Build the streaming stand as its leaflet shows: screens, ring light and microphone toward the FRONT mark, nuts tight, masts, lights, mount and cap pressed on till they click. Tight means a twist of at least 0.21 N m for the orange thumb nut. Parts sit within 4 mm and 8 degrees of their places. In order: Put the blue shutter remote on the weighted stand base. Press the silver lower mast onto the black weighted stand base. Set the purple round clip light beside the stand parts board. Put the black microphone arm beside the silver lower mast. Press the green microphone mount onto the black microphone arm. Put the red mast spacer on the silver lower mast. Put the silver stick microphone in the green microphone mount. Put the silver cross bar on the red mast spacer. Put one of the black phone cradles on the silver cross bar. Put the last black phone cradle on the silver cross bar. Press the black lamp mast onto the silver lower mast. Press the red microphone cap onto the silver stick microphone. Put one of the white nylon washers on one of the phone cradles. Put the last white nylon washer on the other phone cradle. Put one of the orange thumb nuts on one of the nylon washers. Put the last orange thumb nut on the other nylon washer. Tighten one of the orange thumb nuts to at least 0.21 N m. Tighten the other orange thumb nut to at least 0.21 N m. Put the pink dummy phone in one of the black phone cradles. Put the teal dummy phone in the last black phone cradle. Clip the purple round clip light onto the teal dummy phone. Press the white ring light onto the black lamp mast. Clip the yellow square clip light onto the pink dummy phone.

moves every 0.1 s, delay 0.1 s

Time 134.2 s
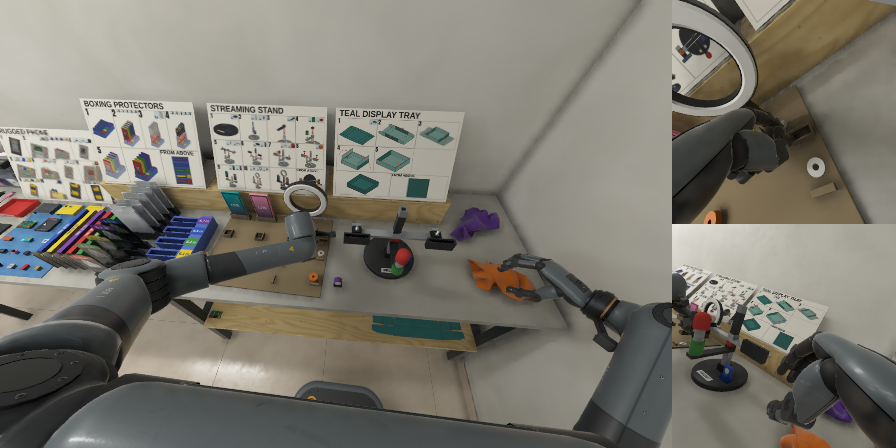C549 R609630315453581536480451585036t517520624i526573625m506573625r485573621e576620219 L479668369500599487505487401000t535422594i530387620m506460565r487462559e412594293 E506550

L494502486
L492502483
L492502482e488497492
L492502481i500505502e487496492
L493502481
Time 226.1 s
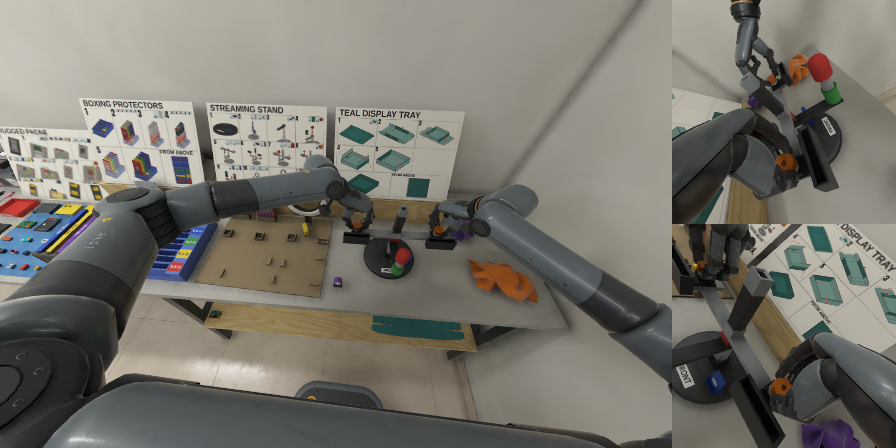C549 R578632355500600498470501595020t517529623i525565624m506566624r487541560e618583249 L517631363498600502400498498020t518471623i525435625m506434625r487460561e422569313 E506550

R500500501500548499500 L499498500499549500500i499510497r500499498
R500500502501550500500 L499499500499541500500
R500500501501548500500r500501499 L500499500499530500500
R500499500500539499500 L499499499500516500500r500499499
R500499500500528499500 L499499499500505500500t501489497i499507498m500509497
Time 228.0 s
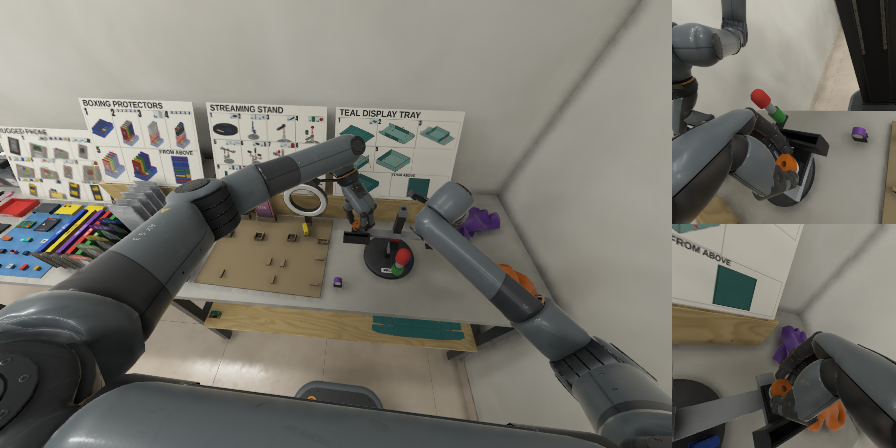C549 R578632356500600500576500565021t516528623i525564624m506566624r486543556e600601260 L517631363500600502431499572020t517472624i525436625m506435625r486457556e445569317 E506550

R500499499500493500500 L500499499500493500500m500499500
R500499499500488500500t500498500i500502500m500502500 L500499499500488500500t500501500i500498500m500498500
R499499499500477500500t500498500i500502500m500502500 L500500499500477500500t500502500i500498500m500498500e472500497
R500499499500462500500t499498500i500503500m500503500 L500501500500462500500t500503500i500497500m500498500
R500499499500454500500 L500500499500454500500t500504500i500496500m500497499
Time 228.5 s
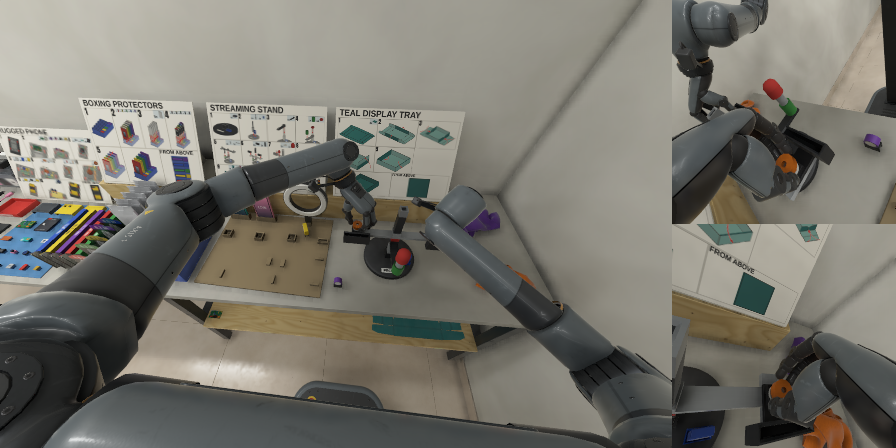C549 R578632356500600499554501584027t517524624i525567624m506568625r486543556e604599256 L517631363499600502413498549026t517475624i525433625m506431626r486457556e438569316 E506550

R500499499500455500500e527474482 L500500498500454499500t500502500m500497499
R501499499500457501500 L501500499500456499500i500498500m500498500r500500501
R501500499500457501500i500501500r500499502 L502501499500457499500m500499500r500501505e478518485
R501500500500458501500 L502501499501457499500m500501500e486535481
R501500500500456501500i500501500r500499502 L501500499501455499500r500501505
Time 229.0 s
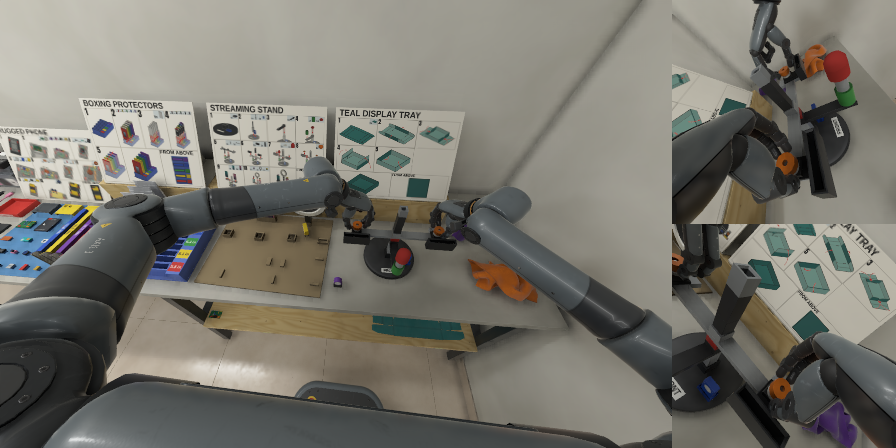C549 R578632355501600498473502596030t516524623i526569624m506570625r486543557e617586249 L517631363498600500406499466032t517477624i526429625m506428625r487458559e419571310 E506550

R501499500500454501500t501500500i500501500r500499505e502484518 L501499499501453500500r500501505
R502499500499452501500i500501500r500499505 L502501499501451500500r500501505
R500500500499450501500r500499505 L502501500501449500500
R499499501500449501500r500499504 L502501501501448500500
R499499500499449501500 L501500501501448500500
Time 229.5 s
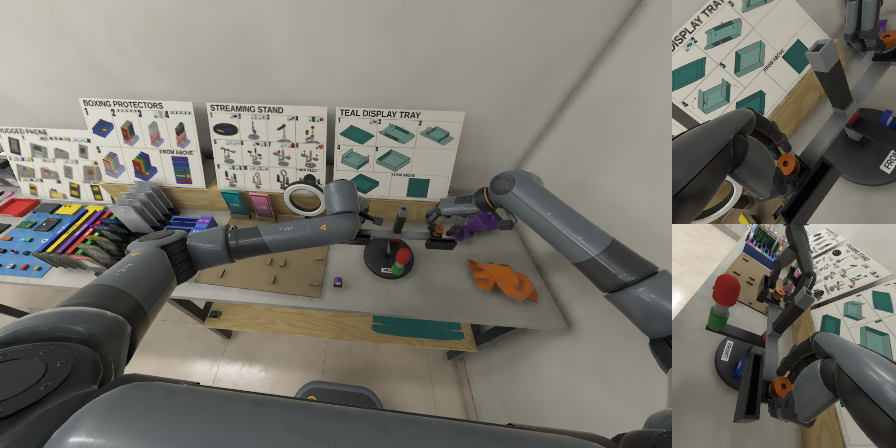C549 R579632355501600499408501538031t517523624i526570625m506570625r487541564e617578260 L517631363500600500471500404031t516477624i526429625m506429625r487459566e423587304 E506550

R499500500499449501500 L501500500501455501500e539508504
R499500500499449500500 L501500499500466501500
R499499500499455500500 L500500500500479501500
R498499500499466500500r500500501 L500500500500491501500
R498499499499479499500
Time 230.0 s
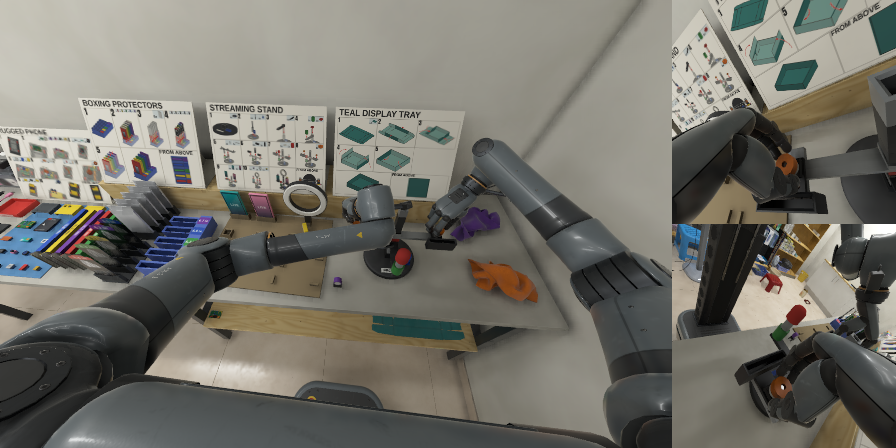C549 R580632355499600499412499452031t517523623i526570625m506570625r487540566e603576282 L518631363500600501534500406031t517477624i526429625m506429625r487459566e440593304 E506550

R499499499499491499500
hold
hold
hold
hold
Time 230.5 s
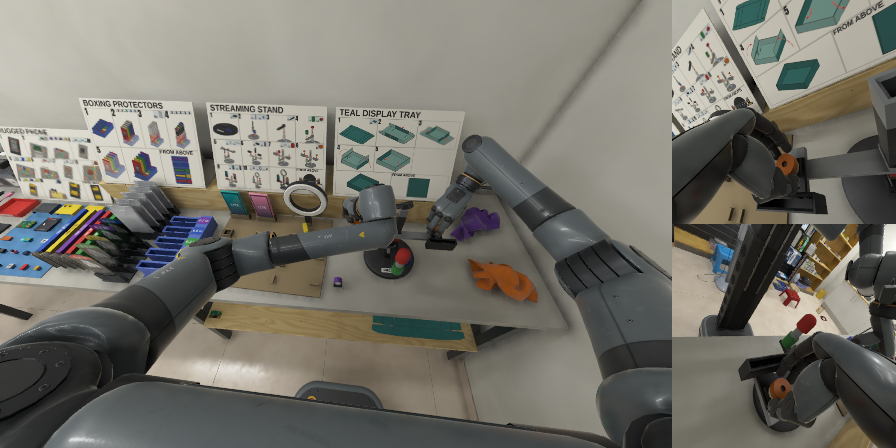C549 R580632355500600498419499441031t517523623i526570625m506570625r487540567e599574287 L518631363500600501534501406031t517477624i526429625m506429625r487459566e441593305 E506550

hold
R499500500
hold
hold
R500500500500501500500 Lt500499500i500501500m500501500
R500500500500504500500t500505500i499494500m500495500 L499500500500504500500t500495500i499506500m500505500
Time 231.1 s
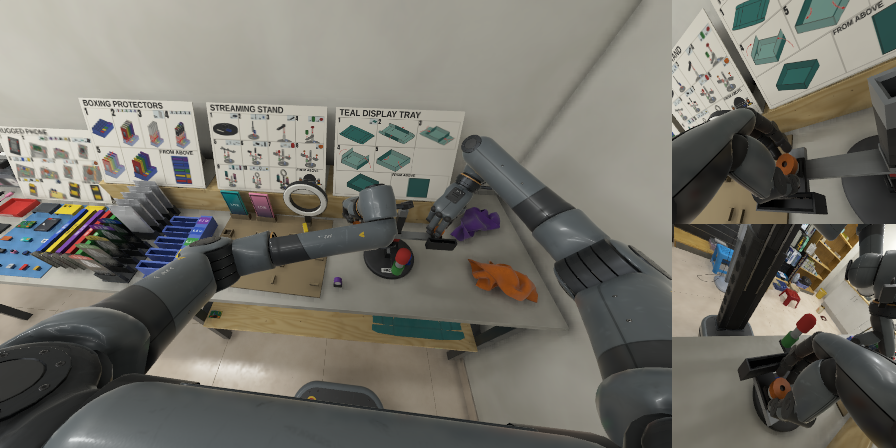C549 R579632355500600498419499441031t517523623i526570625m506570625r487540567e599574287 L518631363500600501534501406031t517477624i526429625m506429625r487459566e441593305 E506550

R501500499500511500500i499490500 L499500499500511500500m500505500
R500500499501527500500i500495500m500495500 L499500499500528500500t500495500i499506500m500506500e472491502
R500500499501543500500t501500500i500499500m500499500 L500500499500544500500t500501500i500501500m500506500
R500500499500551500500t502508498i500498499m500497499r500500499 L499500499500552500500t500494498i500503499m500503499
R500500500500553500500t502515496i500494498m500494497r500500497e531504454 L499500499500554500500t500486496i500506498m500505497r500500497e461478500
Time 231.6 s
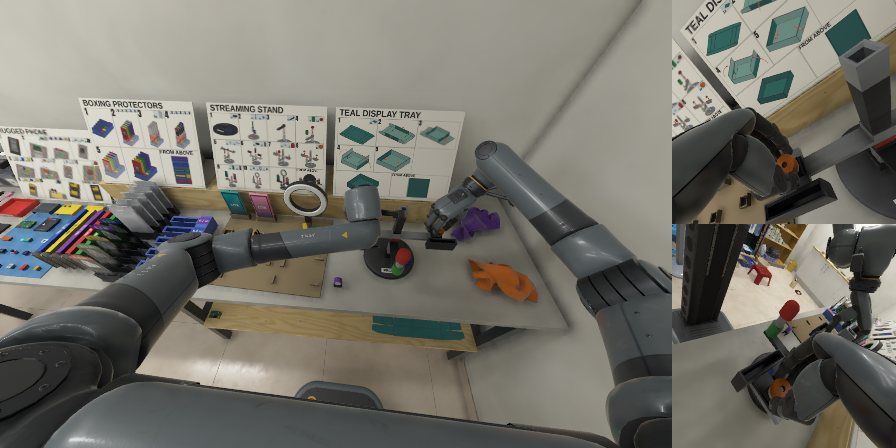C549 R579632355501600499403500477024t516526624i525566625m506567625r487540567e607577278 L518631363499600501494501400023t517474624i525435625m506435625r487459566e431590305 E506550

R500500500501553500500t502518495i499492497m500491496 L499500499500554500500t501480494i499509497m500507496
R500500500501552500500m500491496r500500497 L499499500499553499500r500500497
R500500499501548501500t502517495i499491497m500490496r500500497e514502464 L498498501499549499500i499509498m500509497r500500497
R499500499501543501500m500490497r500500497e502518470 L498499502500544499500
R499500500501542500500i499491498r500500497e493529476 L498499502500542500500t500483495i499510497r500500497
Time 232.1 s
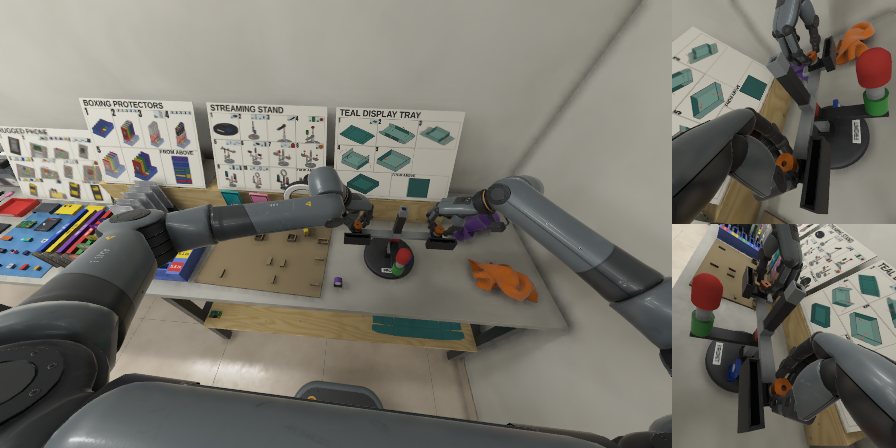C549 R578633355500600498426502567021t517529623i525565624m506567624r487540563e619579255 L518631362498600501413499451020t518472623i525435625m506434624r487459563e417575308 E506550

R500500500501542500500r500500497 L498498501499542500500
R499500501501542500500 L499499501499544500500r500499497
R499500501500546499500r500501498 L499499501499548500500
R499500501500550499500 L499499500499550500500
R500500501501552499500 L499499500499542500500m500510496r500499498
